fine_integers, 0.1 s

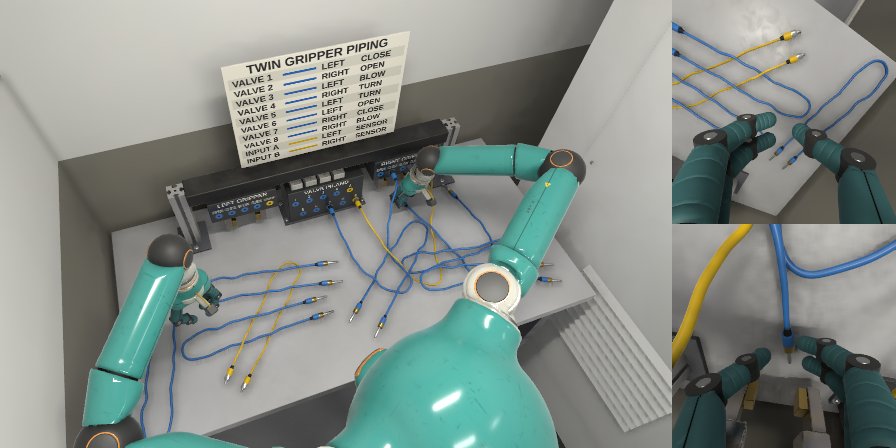R 453 -492 39, 26 -13 -96, 21 97 -7, 28, tips 0 -22 146, 12 20 147, -12 26 147. L 503 174 201, 0 0 -100, -1 100 0, 15, tips 0 17 146, 12 -16 146, -12 -15 147. Base. Camera 18 294 1128, 39 -43 -82, -72 -69 2
45308,-49154,3929,2917,28507,-1485,2767,0,-2174,14556,1152,2046,14679,-1151,2561,14656,50278,17443,20073,-82,31368,50,1525,0,1679,14579,1151,-1565,14631,-1151,-1546,14652,0,0,0

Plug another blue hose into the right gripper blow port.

45370,-49135,3980,2973,28533,-1541,2778,0,-2187,14553,1151,2053,14673,-1152,2405,14656,50295,17443,20072,-81,31369,43,1523,0,1655,14531,1152,-1632,14668,-1152,-1584,14635,-15,10,1
